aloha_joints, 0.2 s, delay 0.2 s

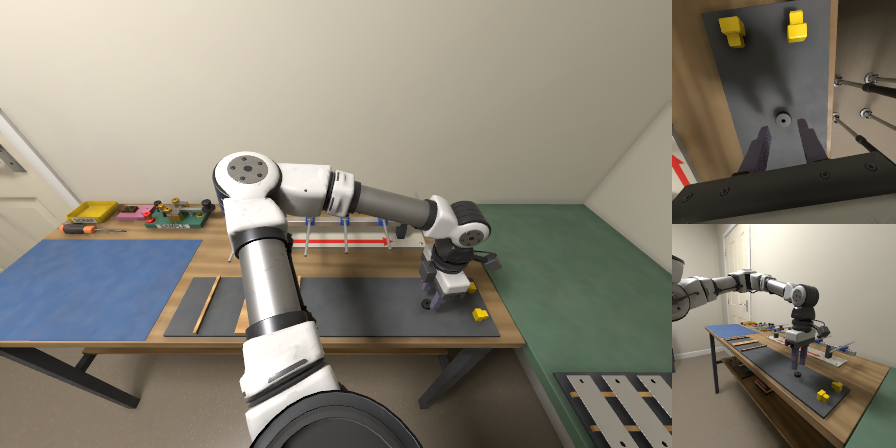R joints -28 109 94 124 76 76 -11, 569 -224 859, 0 0 -100, -99 -12 0, 38. Torso joints 568. Base. Head 0 42. Camera 254 0 1367, 74 0 -67, 0 -100 0
[-0.487, 1.896, 1.648, 2.165, 1.334, 1.327, -0.185, 0.34, 0.568, 0.000, 0.000, 0.000, 0.002, 0.731]

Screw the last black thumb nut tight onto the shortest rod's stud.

[-0.475, 1.871, 1.695, 2.165, 1.380, 1.301, -0.193, 0.34, 0.568, 0.000, 0.000, 0.000, 0.002, 0.731]
